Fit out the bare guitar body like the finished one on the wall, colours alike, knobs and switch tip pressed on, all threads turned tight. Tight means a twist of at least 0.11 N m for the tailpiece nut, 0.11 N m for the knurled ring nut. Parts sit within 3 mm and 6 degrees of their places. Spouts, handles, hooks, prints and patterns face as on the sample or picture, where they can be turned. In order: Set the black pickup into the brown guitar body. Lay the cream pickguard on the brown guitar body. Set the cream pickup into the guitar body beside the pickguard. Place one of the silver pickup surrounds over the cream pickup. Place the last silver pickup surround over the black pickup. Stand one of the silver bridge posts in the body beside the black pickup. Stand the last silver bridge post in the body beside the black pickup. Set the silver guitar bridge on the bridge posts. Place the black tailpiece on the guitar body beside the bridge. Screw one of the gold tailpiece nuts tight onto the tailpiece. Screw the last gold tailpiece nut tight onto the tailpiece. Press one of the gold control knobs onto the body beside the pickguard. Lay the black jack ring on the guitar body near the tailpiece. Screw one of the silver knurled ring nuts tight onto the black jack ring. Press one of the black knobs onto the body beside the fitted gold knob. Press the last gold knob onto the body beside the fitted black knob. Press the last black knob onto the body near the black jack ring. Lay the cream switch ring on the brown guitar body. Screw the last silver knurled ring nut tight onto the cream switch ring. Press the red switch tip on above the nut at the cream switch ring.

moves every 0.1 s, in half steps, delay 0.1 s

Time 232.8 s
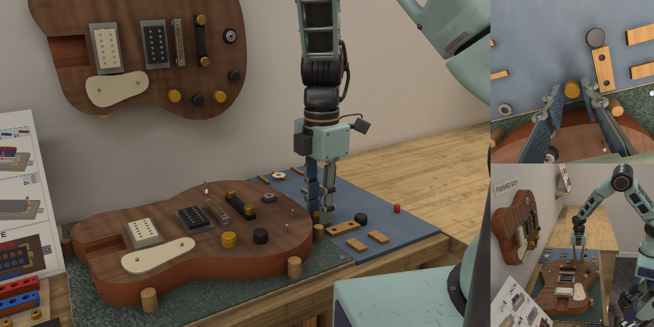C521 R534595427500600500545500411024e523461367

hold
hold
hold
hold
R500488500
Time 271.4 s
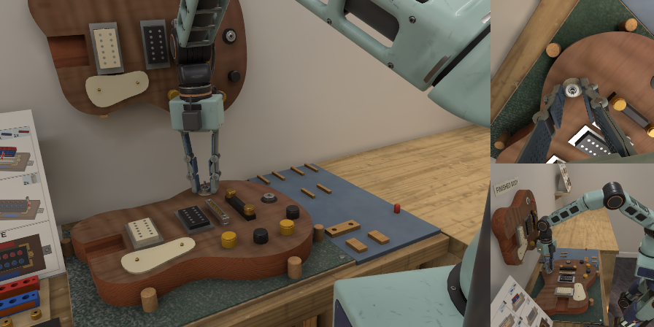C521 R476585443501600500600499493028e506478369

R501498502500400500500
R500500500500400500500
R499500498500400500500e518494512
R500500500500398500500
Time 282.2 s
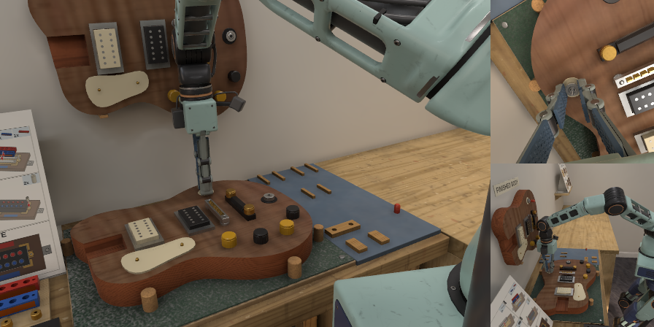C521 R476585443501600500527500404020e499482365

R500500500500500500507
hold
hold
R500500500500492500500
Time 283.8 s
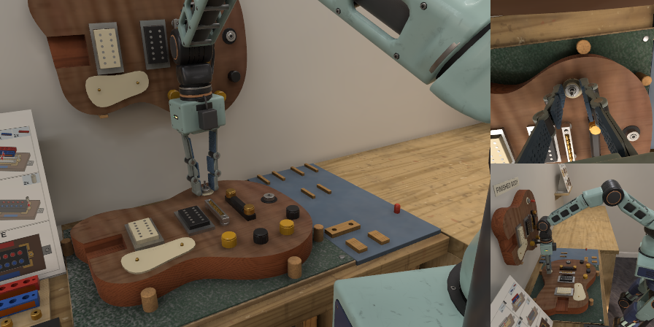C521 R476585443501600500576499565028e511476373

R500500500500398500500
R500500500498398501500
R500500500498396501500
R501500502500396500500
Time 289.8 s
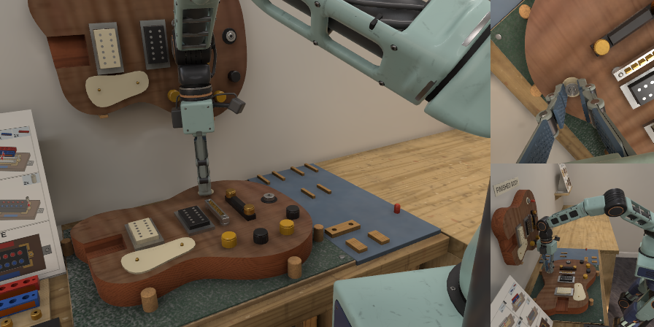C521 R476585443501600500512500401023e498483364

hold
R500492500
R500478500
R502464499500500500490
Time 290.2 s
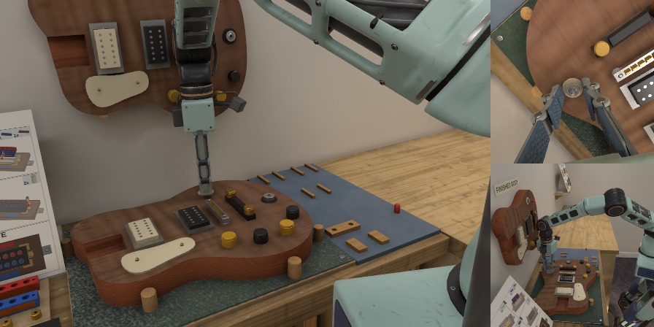C521 R476584443501600500512500401032e498483364

R505456497500498500500
R517460496500496500500
R533470495500496500500
R544482494500496500500
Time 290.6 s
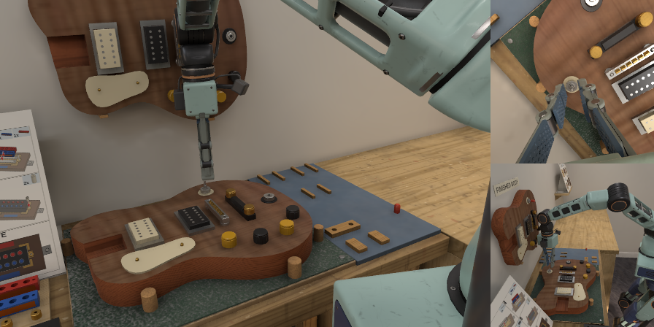C521 R479575442501600500514500401022e501478362

R549490494500494500500e513478491
R563494493499494498500
R580498494499494498500
R599498493500494500500
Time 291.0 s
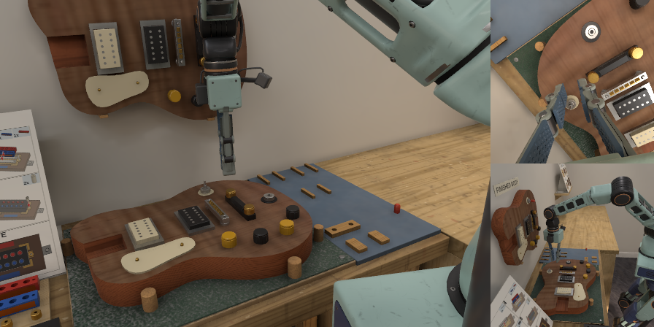C521 R491573441501600500518500402022e504472360

R607498490500492500500
R609500489500490500500
R607500490499490498500
R606500489499492498500e535476505
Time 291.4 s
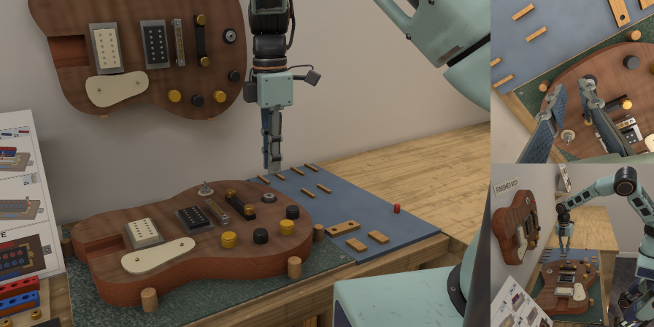C521 R514573439500600500524500403022e514464360

R608500488499492498500
R606500489500492500500
R604500490500492500500
R606504489499492498500
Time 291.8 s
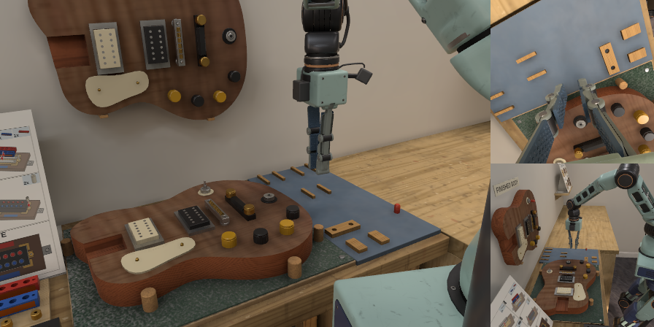C521 R538573436500600500530500405022e523458362

R604508490499492498500
R603516491499492498500
R603526488499490498500e535504530
R590540490502488499500e531512535
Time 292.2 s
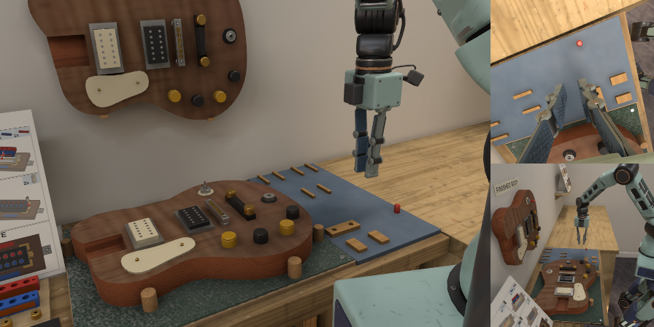C521 R561575434500600499536499407022e533456366

R572556492502488499500
R550558495500490500500
R525548498499492498500
R507530500
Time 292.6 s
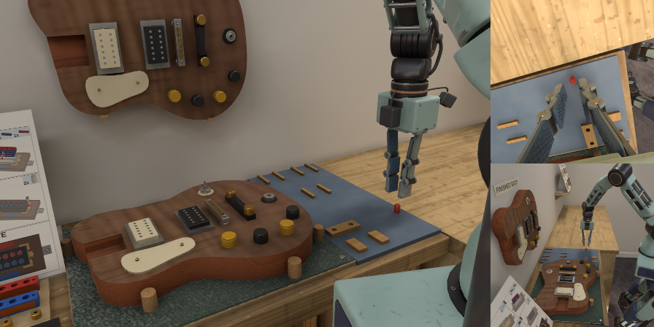C521 R575587432499600499544500410022e540459375

hold
hold
hold
hold
R498500501
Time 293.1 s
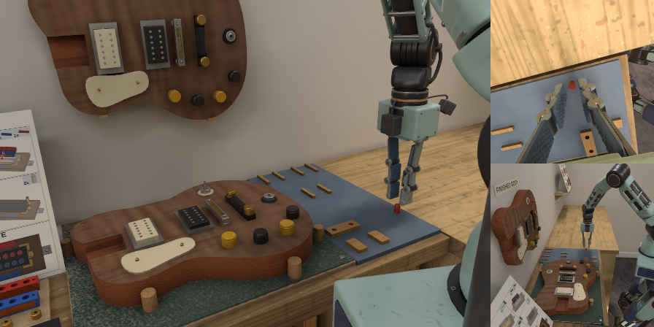C521 R575589432500600499545499411022e540461377

R497500499
R497500499
hold
hold
R500514500
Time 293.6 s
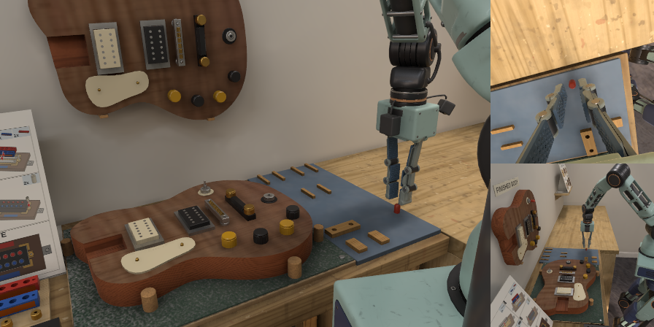C521 R575589432500600499545499411022e540461377

R500528500
R500530500
R500522500
R500514500
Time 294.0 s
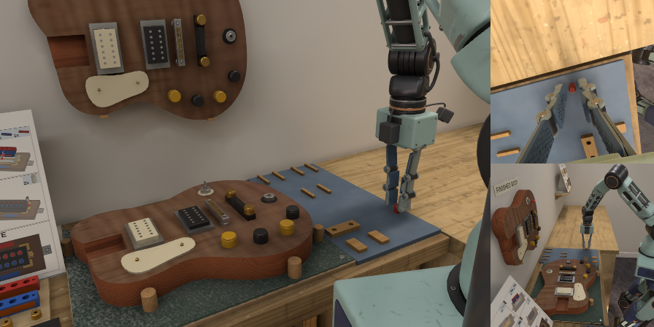C521 R575594432500600499545499411022e540463379

hold
hold
R500498500500500500485
hold
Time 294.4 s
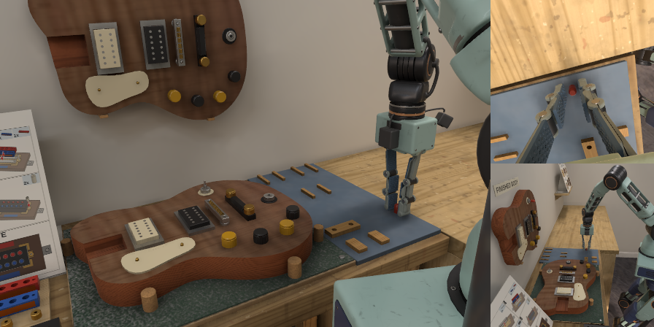C521 R575596432500600499545499411022e540464380

hold
hold
hold
hold
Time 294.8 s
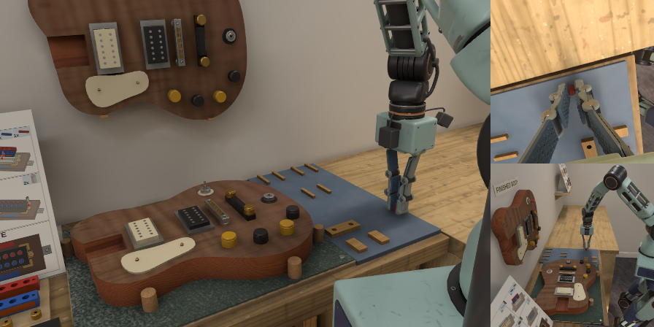C521 R575596432500600499545499411011e540464380

R500500500501500502496
hold
R500500500500500500500
hold
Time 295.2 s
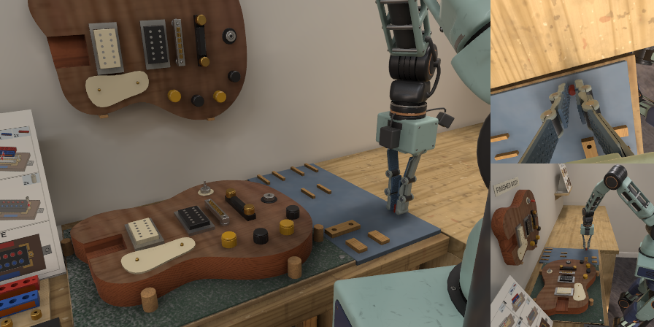C521 R575596432500600500545500411011e541464380

hold
hold
hold
R500486500
R500468500
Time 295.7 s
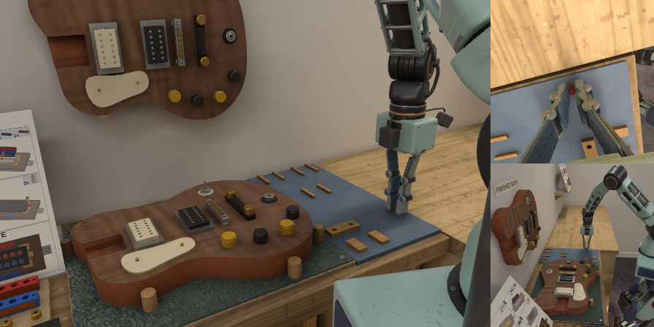C521 R575595432500600499545500411011e541464380

R494442499
R485420503
R462416504
R438424505
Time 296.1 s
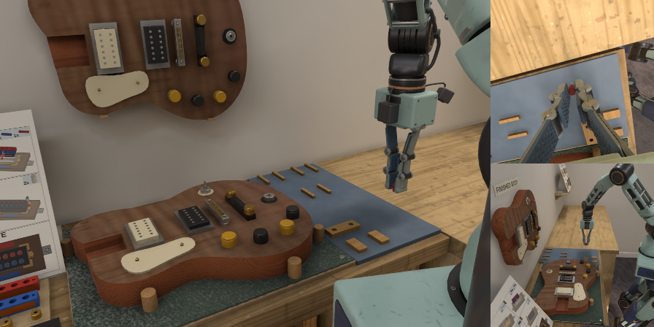C521 R573581433500600500545500411011e540458373

R418446507e465486459
R404468512
R397486512
R394496511
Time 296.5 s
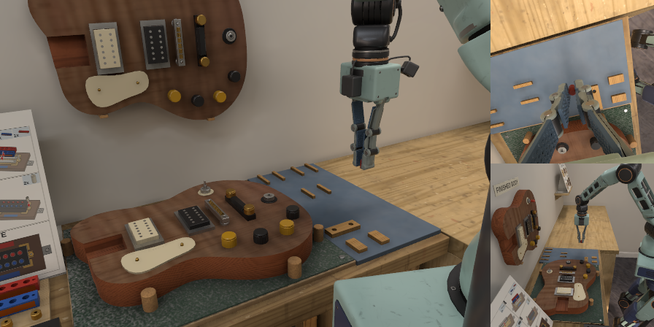C521 R554571435500600500545500411011e533454364

R396500510
R392500512
R397502512
R394502511e455522494
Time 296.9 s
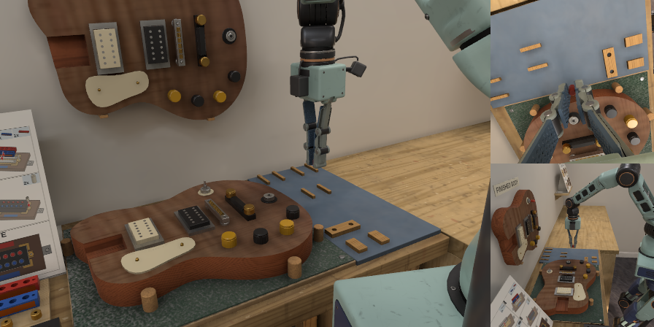C521 R531570437501600500545499411011e525457361

R396500510e455526494
R394500511
R394500511
R394502511
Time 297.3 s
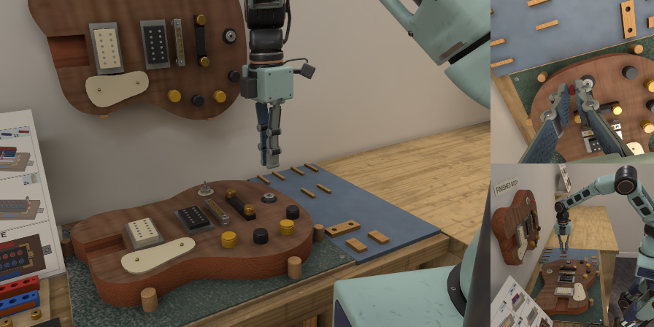C521 R508570440501600499545499411011e515463360

R396502510
R399504511
R409508511
R424510508
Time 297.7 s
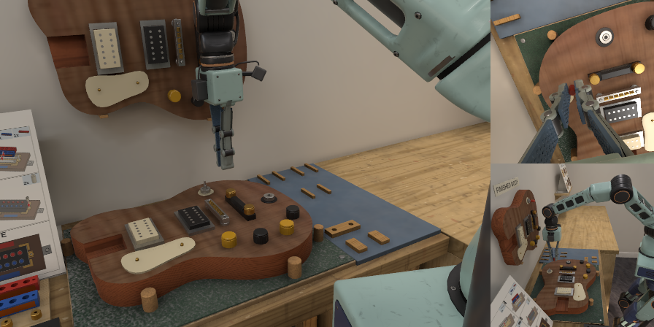C521 R485571442501600500545499411011e507471362

R451514506
R479518505
R496518501
R500514500
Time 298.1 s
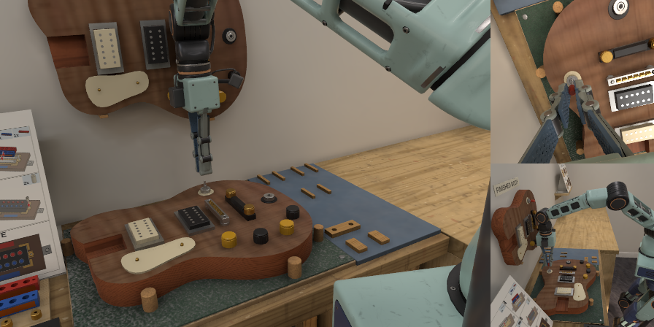C521 R476575443501600500545499411011e503477364

R500508500
hold
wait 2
R499498498502500499500
R496498498502500496500
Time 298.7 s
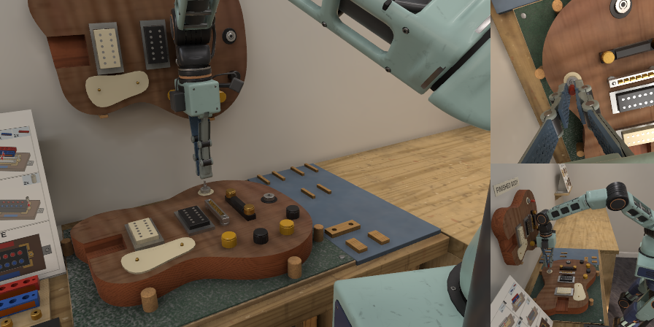C521 R476576443500600500545500411011e503477364

hold
hold
R503504501
R502506499
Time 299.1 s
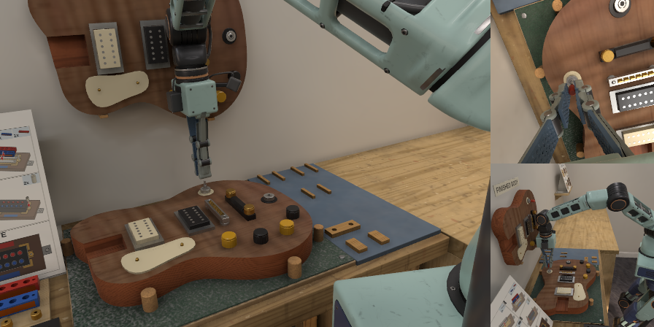C521 R475576443502600501545500411011e502478364

R500508500
R500508500
R500506500
hold
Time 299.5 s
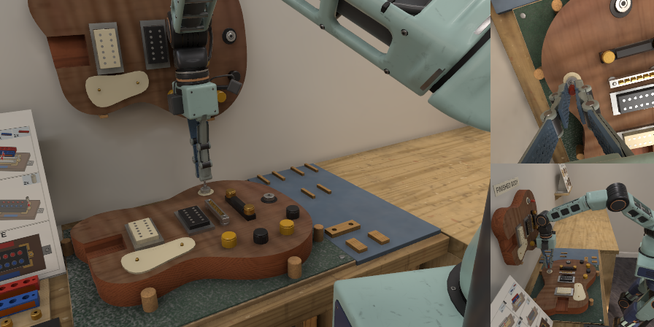C521 R476577443502600501545500411011e501478364

hold
R500508500
R500516500e492508496
R500522500
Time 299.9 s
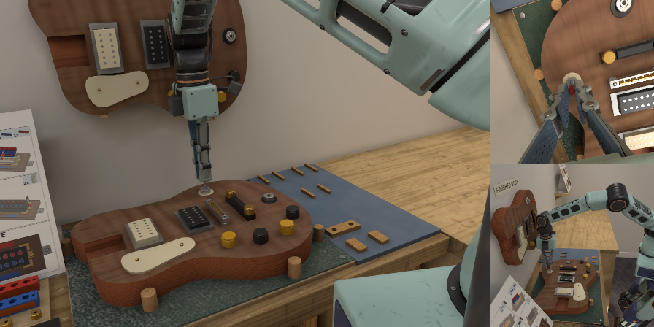C521 R476578443502600501545500411011e501478364

R500530500
R501532502
R503524501
hold
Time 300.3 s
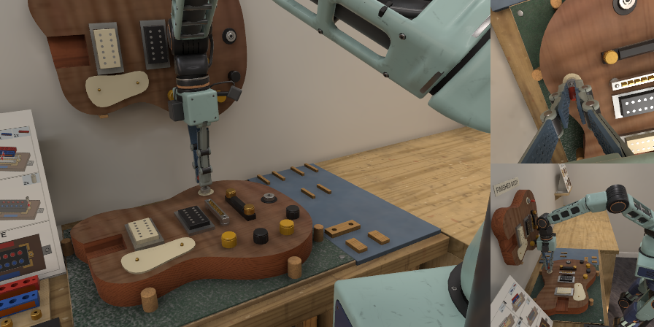C521 R475580443502600501545501411011e500480364

hold
R503510501
R503502501500500500510
R503500501500500500508
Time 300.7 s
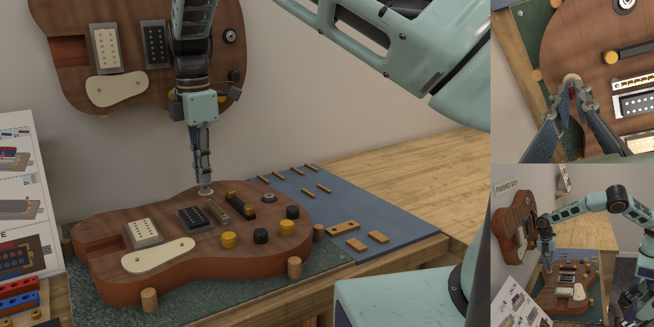C521 R475580443502600501545500411011e500480364

hold
hold
R498498501
R498486501
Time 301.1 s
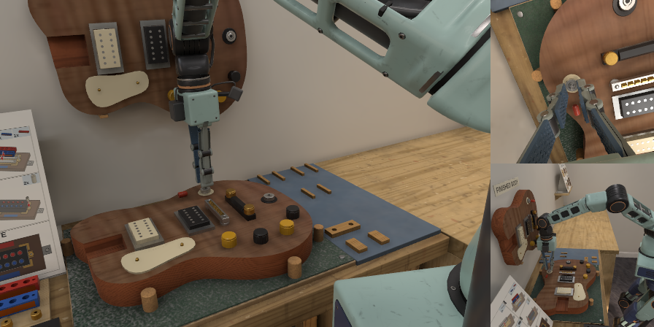C521 R476580443502600501545500411018e501479364

R500474500498500501500
R502470499
R504474502498500501500
R501484502
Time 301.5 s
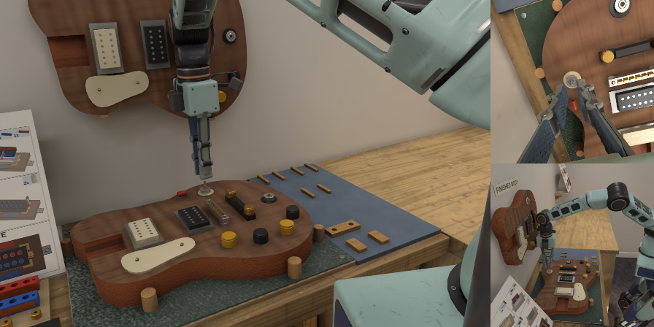C521 R476575443501600501545500411018e502478363

R501494502
hold
hold
hold
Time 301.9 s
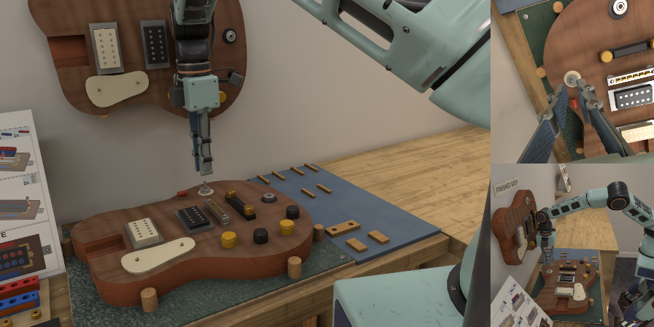C521 R476574443501600500545500411018e502477364

R500498500500500500540
R500490500500500500540
R500478500500500500540
R500460500500500500540
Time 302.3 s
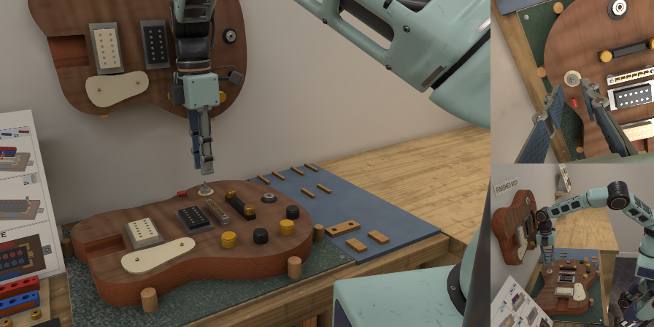C521 R476572443501600500545500411036e503476364

R501442497500500500540
R507440486500500500540
R512450475500500500529
R513470472
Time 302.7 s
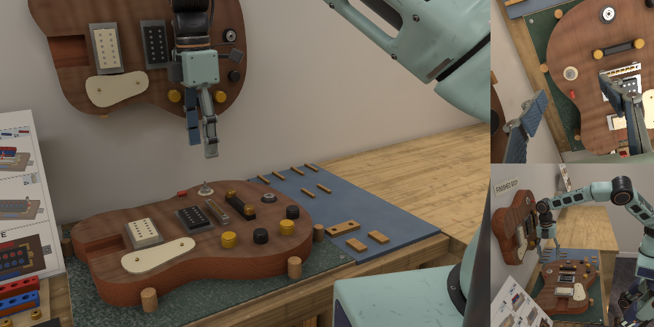C521 R477560441500600500545500411092e505472361

R510490479
R505500489
hold
hold
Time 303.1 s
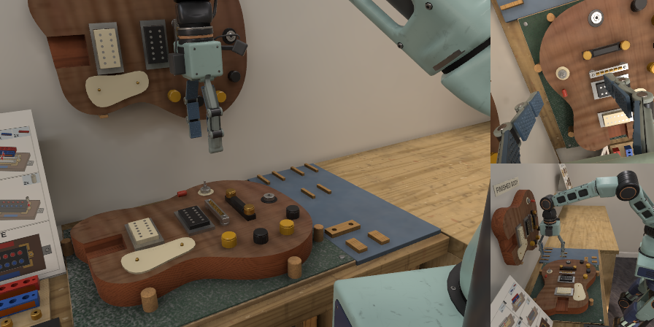C521 R479558437500600500545500411100e507467357

hold
R500488500498500501500
R498474501498500504460
R491470501493500512460
R481474503489500522460
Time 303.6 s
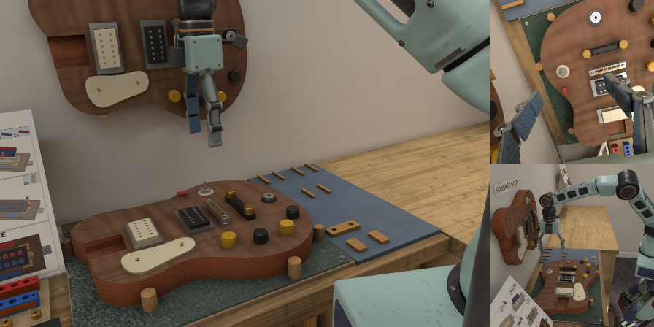C521 R478554437498600499545500411097e508466357

R472484509486500529460
R467496512486500529460e515514540
R471506510484500530460
R480512506482498531470
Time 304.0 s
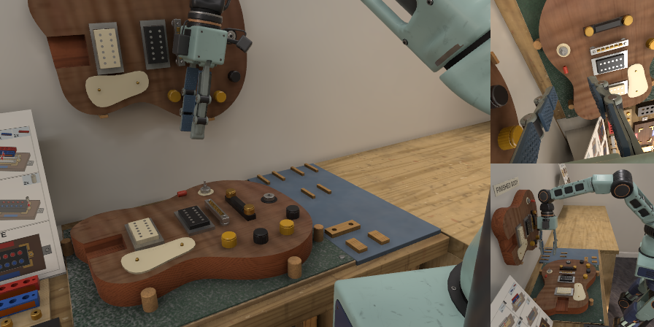C521 R472552439478597489545500411046e513467364

R488520503484498533500
R489530502484500533500
R491538501484500530500
R494542502486500529500
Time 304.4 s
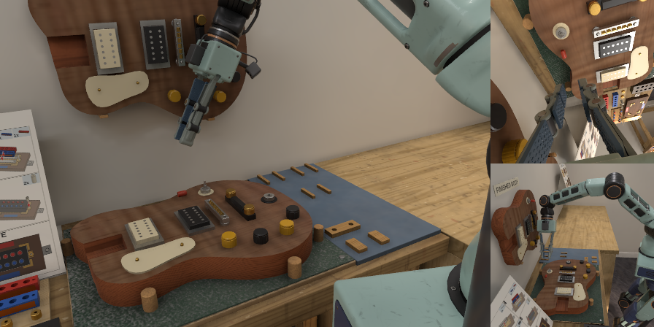C521 R469557440456587476546499411023e518470373

R494544502486502526500
R496544501489502522500
R496544501490500521500
R497546502492500520500
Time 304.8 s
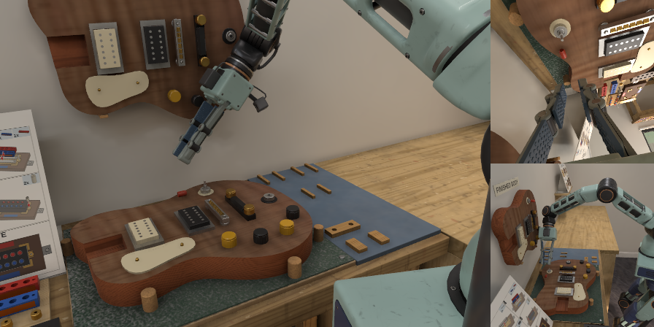C521 R468567440441574469546499411023e523476383

R498546504491500518500
R498544501491500516500
R498538504495500511500
R497532502497500507500e498530516
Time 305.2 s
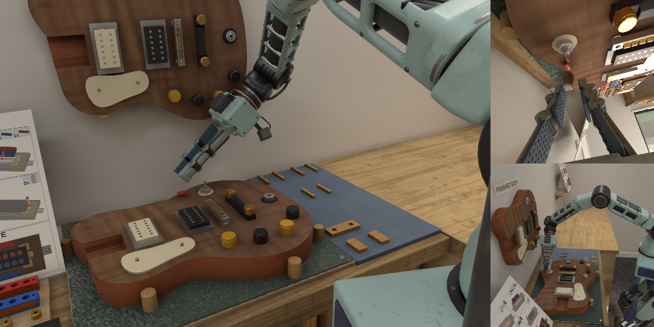C521 R467577441432563464546499411023e526485391

R498530501e495524511
R500530500e494520509
R501524502
R500520500
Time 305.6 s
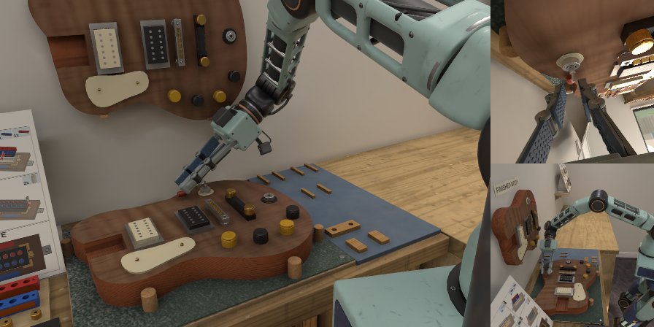C521 R467583441431562463546499411023e525491394

hold
R500504500
hold
R500500500500500500477
hold
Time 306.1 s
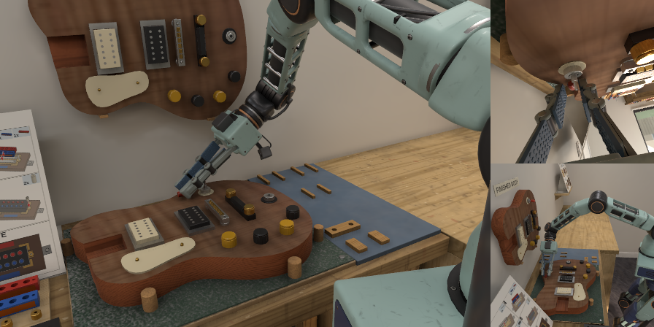C521 R467585441431562463546500411023e525492394

hold
hold
hold
hold
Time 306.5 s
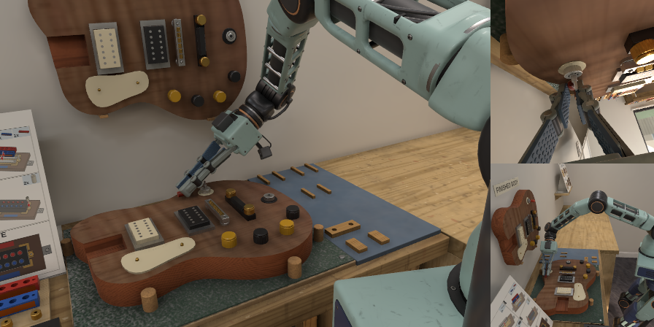C521 R467585441430562463546500411011e525492394

hold
hold
R500484500
R502470499
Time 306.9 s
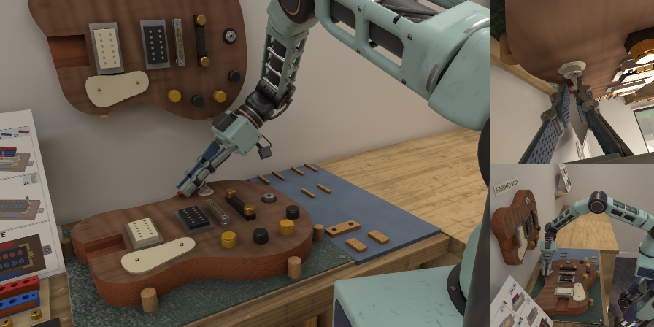C521 R467585441431562463546499411010e525492394

R508462497507500488500
R515460494512500475500
R526466499515500468500
R538476506516500467500
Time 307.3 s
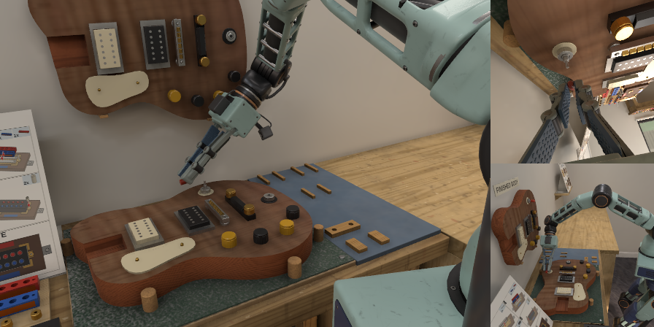C521 R469576440438572468546500411010e524484389

R548486514516500467500
R553492517516498470500
R556498522516498470500
R560500527516500467500e475492474
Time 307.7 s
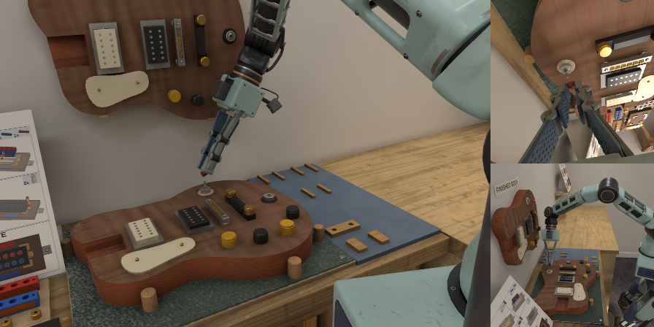C521 R480574444457587477546500411010e520476381

R558500526518500466500
R558502526517500464500
R560502527517500464500
R558504528518500466500
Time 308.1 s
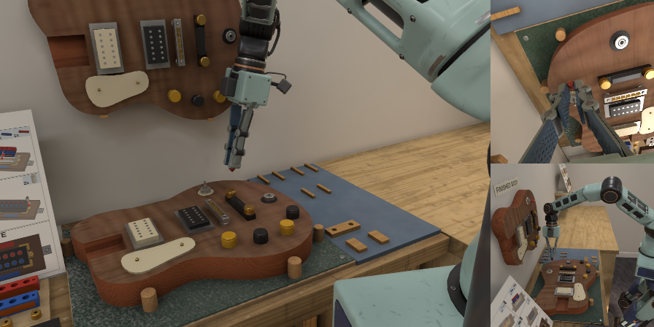C521 R493573449481598490546499411010e515474375

R555506528518500466500
R552510530518500466500
R549516530518500466500
R543522524518500466500
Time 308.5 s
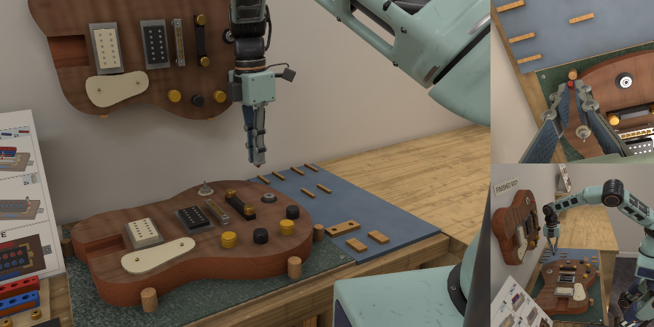C521 R505575456506600503546500411010e509476371

R535526520517500464500
R527532518517500464500
R518536517518500466500
R513542513519500468500
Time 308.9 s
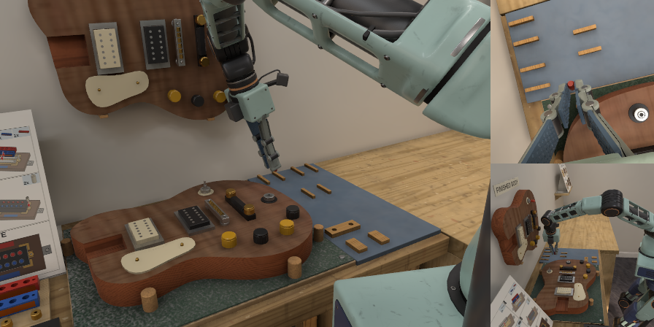C521 R513581461532594515546499411010e500484368

R507546507519500468500
R503546505516500470500
R501538504511500478500e464572483
R499530503507500488500
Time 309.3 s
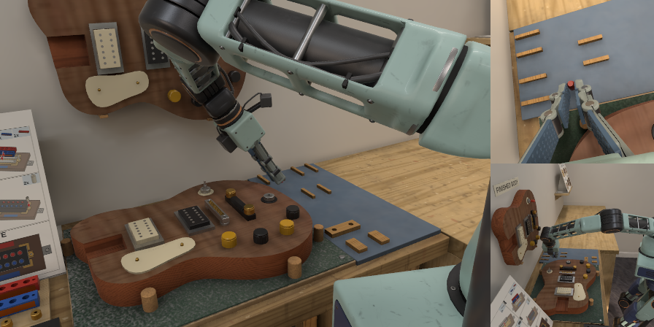C521 R514590462552581527546500411010e488500363

R498520501502500496500
R498512501
R499510498500500500500
R499510498
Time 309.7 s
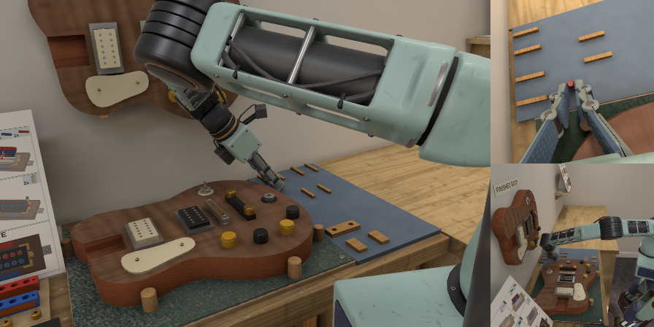C521 R514594463555579528546500411010e486507362

hold
R500502500
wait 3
R500500500500500500510
hold
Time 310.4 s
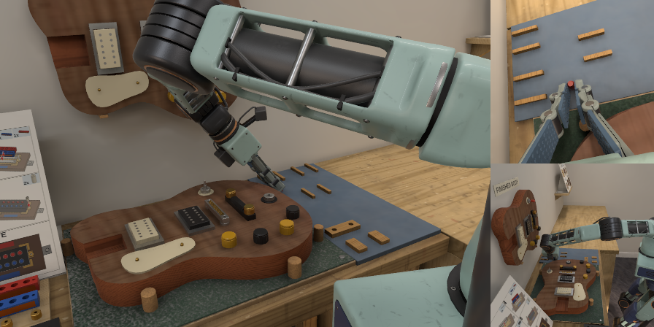C521 R514595463555579528546500411010e486508362

hold
hold
hold
R500494500
R500488500
